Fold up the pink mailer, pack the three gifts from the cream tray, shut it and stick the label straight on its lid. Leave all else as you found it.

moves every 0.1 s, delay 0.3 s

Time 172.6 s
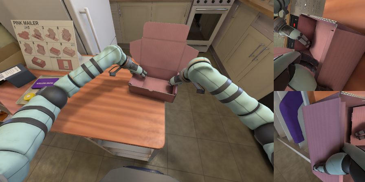C551 R555603348546574550411541521005t514545603i517565605m504561604e601577270 L500599362511587548405494531044t513487605i518427605m503433605e422569302 E509538

L497505507506500501500t500496500
L497505506506501500500t500496500
L498503504t500496500
L499500501502500500500t500496500
hold
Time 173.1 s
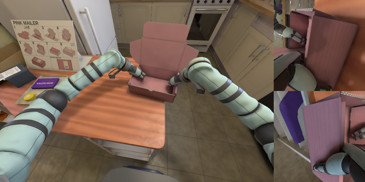C551 R555603348546574550411541521005t514545603i517565605m504561604e601577270 L498603366512581557406490533040t513481605i518426605m503432605e421573300 E509538

Lt500496500
hold
Lt500497500
Lt500498499i500505500
Lt501485495i499514500m500507499
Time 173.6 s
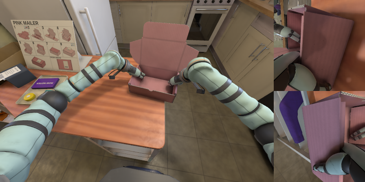C551 R555603348546574550411541521005t514545603i517565605m504561604e601577270 L498603366512580558406490533034t513476605i518426605m503432605e420573300 E509538

L500500500t503474488i499522497m501512497
Lt503471485i499524496m501512497
L502500498t503476488i500517496m500509498
Lt503474486i500516496m500507498
L503500497i500511497m500504499
Lt504472485i500512496m500505499
